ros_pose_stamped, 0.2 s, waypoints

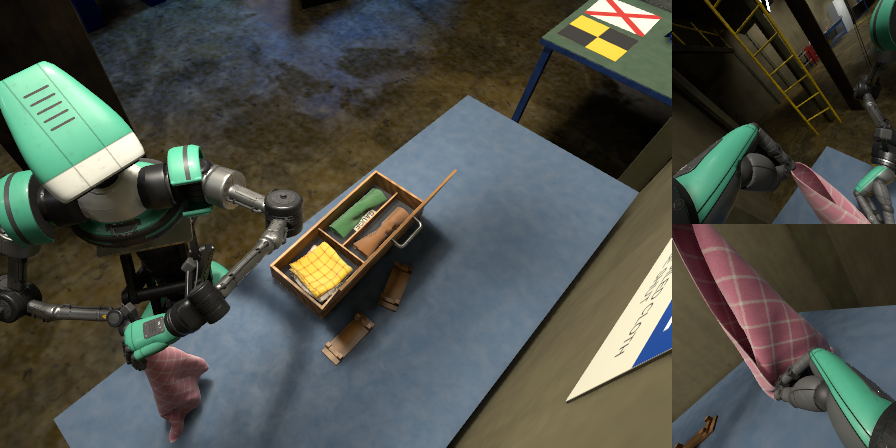R 450 111 912, 24 93 -27, 97 -24 1, 0, tips 16 44 125, 22 53 127, 4 46 125, -13 47 122, -28 49 110. L 505 81 1178, 3 -35 -94, -7 93 -35, 0, tips 13 -47 123, 23 -47 125, 4 -46 125, -12 -47 122, -27 -49 109. Base. Camera 884 379 2069, -55 15 -82, 24 97 2
right_pose: {position: {x: 0.4501, y: 0.1109, z: 0.9121}, orientation: {x: -0.627, y: -0.492, z: -0.479, w: 0.368}}
right_gripper: {position: 0.0000}
right_thumb: {thumb_x: 0.0159, thumb_y: 0.0441, thumb_z: 0.1253}
right_index: {index_x: 0.0220, index_y: 0.0534, index_z: 0.1266}
right_middle: {middle_x: 0.0038, middle_y: 0.0464, middle_z: 0.1254}
right_ring: {ring_x: -0.0128, ring_y: 0.0468, ring_z: 0.1217}
right_little: {little_x: -0.0276, little_y: 0.0490, little_z: 0.1096}
left_pose: {position: {x: 0.5047, y: 0.0809, z: 1.1783}, orientation: {x: -0.039, y: 0.983, z: -0.178, w: 0.009}}
left_gripper: {position: 0.0000}
left_thumb: {thumb_x: 0.0134, thumb_y: -0.0468, thumb_z: 0.1226}
left_index: {index_x: 0.0229, index_y: -0.0473, index_z: 0.1247}
left_middle: {middle_x: 0.0037, middle_y: -0.0463, middle_z: 0.1252}
left_ring: {ring_x: -0.0122, ring_y: -0.0474, ring_z: 0.1219}
left_little: {little_x: -0.0273, little_y: -0.0494, little_z: 0.1094}
base: {forward: 0.0000, left: 0.0000, turn_left: 0.000}

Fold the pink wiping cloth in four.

right_pose: {position: {x: 0.4563, y: 0.1009, z: 0.9172}, orientation: {x: -0.641, y: -0.503, z: -0.464, w: 0.348}}
right_gripper: {position: 0.0004}
right_thumb: {thumb_x: 0.0176, thumb_y: 0.0679, thumb_z: 0.1158}
right_index: {index_x: 0.0196, index_y: 0.0377, index_z: 0.1204}
right_middle: {middle_x: 0.0046, middle_y: 0.0409, middle_z: 0.1225}
left_pose: {position: {x: 0.5260, y: 0.0840, z: 1.1777}, orientation: {x: -0.072, y: 0.980, z: -0.183, w: 0.019}}
left_gripper: {position: 0.0008}
left_thumb: {thumb_x: 0.0173, thumb_y: -0.0613, thumb_z: 0.1162}
left_index: {index_x: 0.0201, index_y: -0.0366, index_z: 0.1205}
left_middle: {middle_x: 0.0045, middle_y: -0.0408, middle_z: 0.1230}
left_ring: {ring_x: -0.0122, ring_y: -0.0481, ring_z: 0.1219}
